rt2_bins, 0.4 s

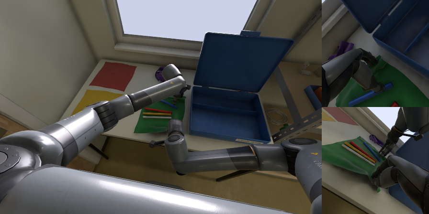R 412 8 834, 17 1 -99, 98 3 17, 0, tips 15 42 123, 24 49 124, 6 50 126, -13 47 121. L 626 1 829, -29 0 -96, -92 28 28, 70, tips 17 -3 124, 28 -90 125, 6 -90 124, -16 -90 121. Base. Head 10 56. Camera 120 12 1476, 55 10 -83, 17 -99 0

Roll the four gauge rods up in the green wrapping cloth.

0 128 128 128 128 128 128 255 128 128 128 128 128 128 128 128 128 128 128 128 135 126 128 128 128 141 69 128 128 128 128 128 128 128 128 128 128 128 128 128 128 128 128 128
